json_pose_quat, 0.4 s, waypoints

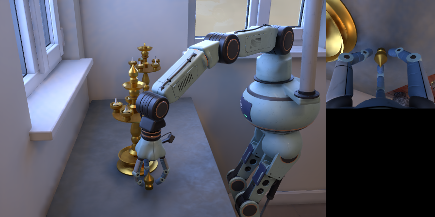R 526 470 36, 6 0 -100, -20 98 -1, 43, tips 0 -29 146, 25 15 146, -26 15 146. Base. Camera 525 1345 648, -5 -92 -39, -100 5 -1
{"arm": {"position": [0.526, 0.470, 0.036], "rotation": [0.031, -0.101, 0.994, -0.002], "gripper": 0.043, "thumb": [0.000, -0.029, 0.146], "index": [0.025, 0.015, 0.146], "middle": [-0.026, 0.015, 0.146]}, "base": [0.000, 0.000, 0.000]}

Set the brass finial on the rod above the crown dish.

{"arm": {"rotation": [0.031, -0.101, 0.994, -0.001], "gripper": 0.033, "thumb": [0.000, -0.023, 0.147], "index": [0.022, 0.013, 0.146], "middle": [-0.022, 0.013, 0.146]}}
